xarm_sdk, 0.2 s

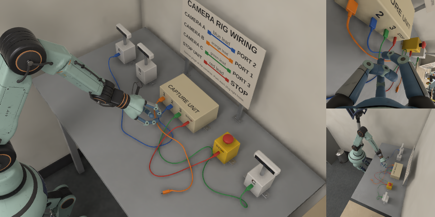R 528 -111 928, 64 -39 -66, -15 -91 39, 18, tips 0 28 102, 10 6 147, -10 6 147. Base. Camera 54 -809 2010, 37 51 -77, 81 -59 0
arm.set_servo_cartesian([527.7, -110.8, 927.7, 149.1, -39.8, 11.8])
arm.set_gripper_position(108)
arm.move_thumb(0.0, 28.1, 101.6)
arm.move_index(9.6, 5.6, 146.6)
arm.move_middle(-10.2, 6.3, 146.7)
base.move(0.0, 0.0, 0.0)

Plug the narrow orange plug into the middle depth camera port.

arm.set_servo_cartesian([507.9, -160.8, 927.2, 155.4, -31.1, 18.1])
arm.set_gripper_position(107)
arm.move_thumb(0.0, 27.7, 101.9)
arm.move_index(10.2, 6.4, 145.8)
arm.move_middle(-10.8, 6.7, 147.1)
base.move(0.2, 0.0, 0.0)
